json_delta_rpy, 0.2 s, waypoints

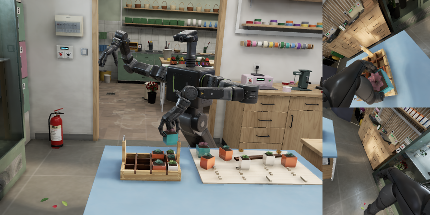R 325 -438 410, 0 0 -100, 100 0 0, 96, tips 15 -12 123, 21 106 124, 4 106 125, -13 107 122, -28 104 102. L 473 287 165, -9 5 -99, -90 43 11, 56, tips 14 -11 124, 24 -82 126, 6 -82 125, -10 -43 56, -22 -42 51. Base. Camera 1499 1213 657, -69 -67 -26, -71 71 5

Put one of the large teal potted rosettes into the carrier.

{"right": {"position": {"x": 0.1, "y": -0.1, "z": -0.2}, "rotation": {"roll": 0.0, "pitch": 0.1, "yaw": 0.0}}, "left": {"position": {"x": 49.5, "y": 6.0, "z": -2.6}, "rotation": {"roll": -0.2, "pitch": -0.4, "yaw": -9.5}, "grip": 0.43, "thumb": {"thumb_x": 0.2, "thumb_y": -10.2, "thumb_z": -0.9}, "index": {"index_x": -0.3, "index_y": 5.4, "index_z": -0.3}, "middle": {"middle_x": -0.5, "middle_y": 5.8, "middle_z": -1.0}, "ring": {"ring_x": -0.4, "ring_y": 0.5, "ring_z": -0.3}, "little": {"little_x": 0.7, "little_y": 0.9, "little_z": 0.6}}}
